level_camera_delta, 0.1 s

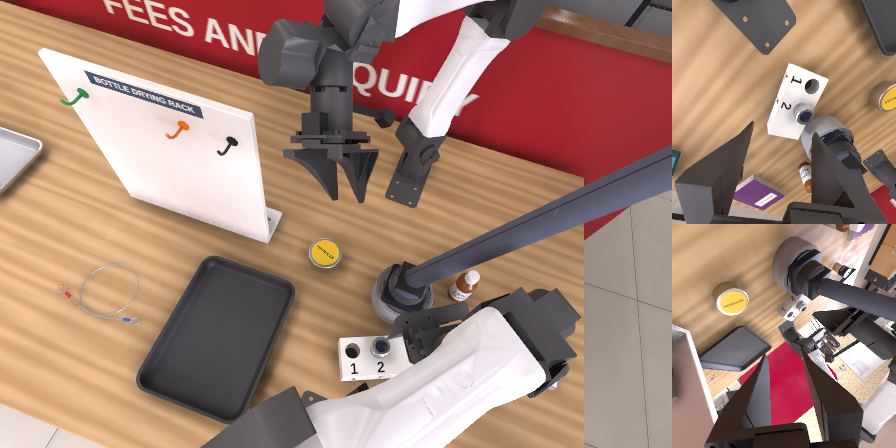R 57 477 336, 6 67 -74, 81 -47 -36, 43. L 137 566 108, -5 98 17, -22 -18 96, 75. Camera 661, 7 86 51, 100 -8 0

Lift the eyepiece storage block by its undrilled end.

R500500500500500500501 L527513507500514502500
